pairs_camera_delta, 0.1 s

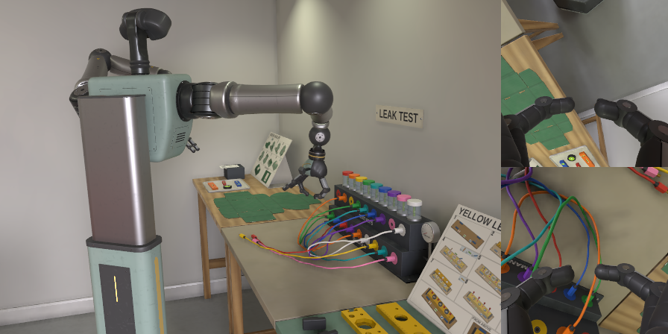R 224 111 1687, -9 96 27, -80 -24 56, 20, tips 0 -20 129, 23 103 129, 0 18 131, -23 103 129. L -331 -64 1962, 4 98 20, -96 -2 26, 20, tips 0 20 129, 23 -103 129, 0 -18 131, -23 -102 129. Base. Camera 628, -4 -98 -20

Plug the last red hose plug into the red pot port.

R: position x=-48 y=+13 z=+21 rotation rx=-0.6 ry=-13.7 rz=-2.7 grip=-1 thumb thumb_x=+0 thumb_y=+0 thumb_z=+0 index index_x=+0 index_y=-1 index_z=+1 middle middle_x=+0 middle_y=+0 middle_z=+0 ring ring_x=+0 ring_y=+0 ring_z=+0 | L: position x=+0 y=+0 z=+0 rotation rx=+0.0 ry=+0.0 rz=-0.1 grip=+1 thumb thumb_x=+0 thumb_y=+0 thumb_z=+0 index index_x=+0 index_y=+0 index_z=+0 middle middle_x=+0 middle_y=-1 middle_z=+0 ring ring_x=+0 ring_y=+0 ring_z=+0 | base forward=+0 left=+0 turn_left=+0.0
